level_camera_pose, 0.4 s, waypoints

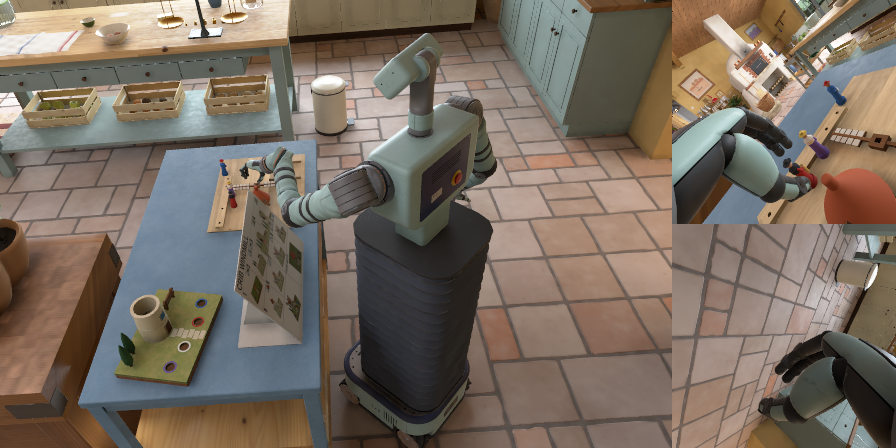R 469 1477 1691, 78 61 12, -41 36 84, 30, tips 13 18 105, 17 61 105, 4 60 106. L -381 1160 1503, -28 94 17, 88 33 -34, 36, tips 13 -15 104, 18 -64 105, 4 -64 105. Base. Camera 2134, -4 68 73, 100 6 0
R617869673578561512459536584030t500500500i500500500m500500500 L405790626472594517588533466036t500500500i500500500m500500500 B500500500

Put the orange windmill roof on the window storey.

Ri500499500 L406800629470594513587533463036
